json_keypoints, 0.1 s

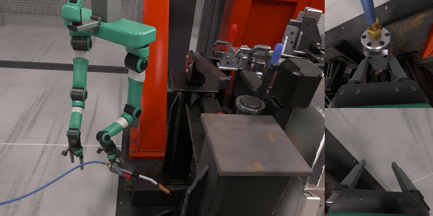R 273 -26 340, 0 0 -100, -9 -100 0, 80. L 202 272 424, -16 40 -90, -94 -35 1, 52. Base. Camera 1055 948 1571, -74 -40 -54, -52 85 9
{"right": {"points": [272.3, -26.3, 460.0, 277.4, 23.7, 340.1, 268.1, -75.9, 339.8]}, "left": {"points": [221.7, 223.7, 531.9, 168.7, 259.3, 424.1, 235.9, 284.8, 423.5]}, "base": [0.0, 0.0, 0.000]}

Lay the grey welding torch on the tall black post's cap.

{"right": {"points": [273.2, -25.7, 460.0, 278.3, 24.5, 340.2, 269.0, -75.1, 339.9]}, "left": {"points": [274.3, 218.7, 558.8, 227.0, 259.3, 451.7, 285.5, 279.7, 451.5]}, "base": [-0.2, 0.0, 0.000]}
